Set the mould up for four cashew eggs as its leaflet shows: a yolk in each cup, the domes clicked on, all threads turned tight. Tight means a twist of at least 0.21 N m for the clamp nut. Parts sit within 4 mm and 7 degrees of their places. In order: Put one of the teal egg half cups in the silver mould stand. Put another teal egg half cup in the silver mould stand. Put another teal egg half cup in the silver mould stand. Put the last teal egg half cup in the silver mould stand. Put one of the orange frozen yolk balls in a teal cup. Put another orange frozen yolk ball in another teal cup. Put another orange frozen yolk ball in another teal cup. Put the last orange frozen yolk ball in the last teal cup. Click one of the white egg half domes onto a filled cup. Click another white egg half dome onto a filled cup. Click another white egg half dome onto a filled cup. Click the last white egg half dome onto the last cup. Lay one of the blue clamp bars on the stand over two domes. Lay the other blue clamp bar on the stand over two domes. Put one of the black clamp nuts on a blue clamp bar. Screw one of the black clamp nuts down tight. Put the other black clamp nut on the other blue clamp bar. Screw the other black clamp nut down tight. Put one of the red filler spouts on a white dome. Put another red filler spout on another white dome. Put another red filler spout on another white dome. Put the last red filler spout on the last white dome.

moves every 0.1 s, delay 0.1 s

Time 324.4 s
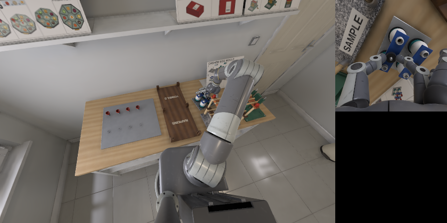C557 R599703419500600500425500566022t500476675i530619661m500522677r470619662e579574343 E495557

Ri500508493r500508493
hold
hold
Rr500504496
hold
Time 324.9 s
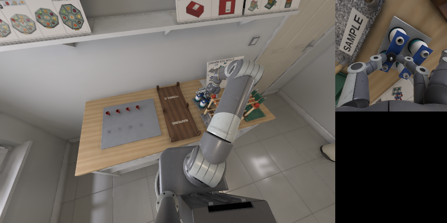C557 R599703419500600500425500566022t500476675i530625656m500522677r470625656e579574343 E495557

Rr500501499
Rr500504497
hold
hold
hold
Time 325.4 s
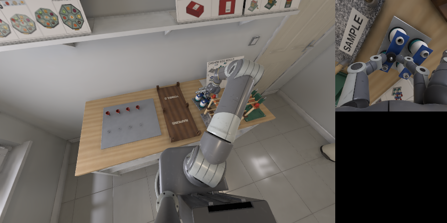C557 R599703419500600500425500566022t500476675i530626656m500522677r470626655e579574343 E495557

R500499500500511500500
R500499500499525500500
R500499500499539500500
R500499500500550499500
R500499500500554499500
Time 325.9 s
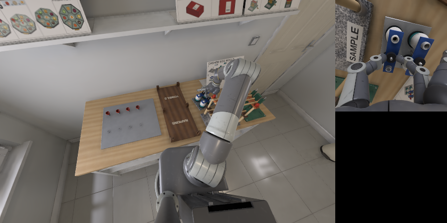C557 R599703419500600500463500593022t500476675i530626656m500522677r470627654e574574345 E495557

R500499500500555500500e487499505
R501499500500555500500
R501499500500556500500
R500499500500556500500
R501499499500555500500
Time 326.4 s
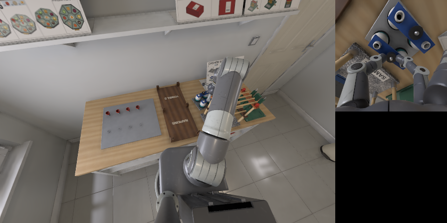C557 R599703419500600500565500576022t500476675i530626656m500522677r470628654e566574348 E495557

R501499499500555500500
R501499499500555499500
R501499499499555500500
R501499499500553500500
R501499499500542500500
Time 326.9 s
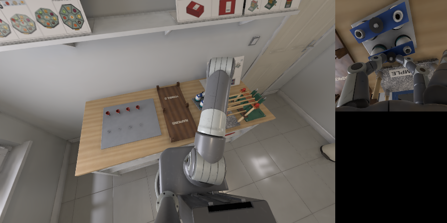C557 R600703419499600500598500480022t500476675i530626656m500522677r470628654e555576352 E495557

R500499499500529500500
R500499499500515500500
hold
hold
R501498499t500521491m500468485r500499501
